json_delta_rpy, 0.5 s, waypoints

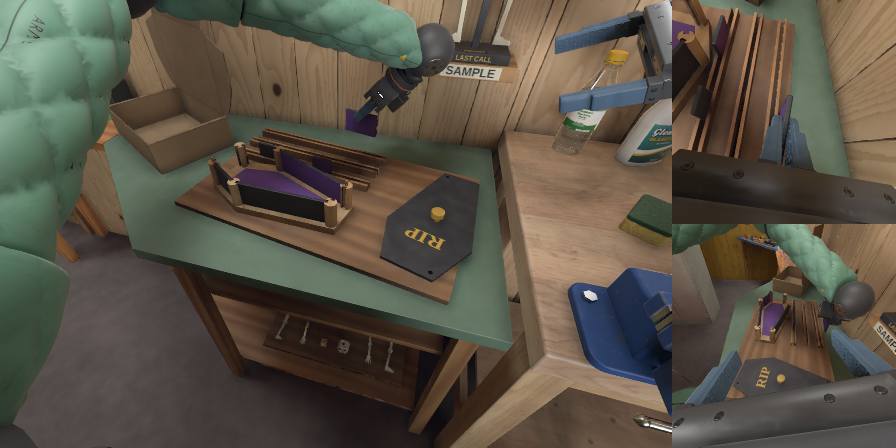R 614 -187 260, 20 90 -38, 96 -9 28, 110. L 864 103 63, 21 62 -75, 95 -33 0, 6. Camera 143 13 399, 71 15 -69, 20 -98 -1

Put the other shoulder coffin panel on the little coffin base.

{"right": {"position": {"x": 0.6, "y": 0.4, "z": -0.1}, "rotation": {"roll": -0.1, "pitch": 0.0, "yaw": 0.0}}, "left": {"position": {"x": -51.6, "y": 101.4, "z": 40.0}, "rotation": {"roll": 0.0, "pitch": -0.2, "yaw": 8.9}, "grip": 0.00}}
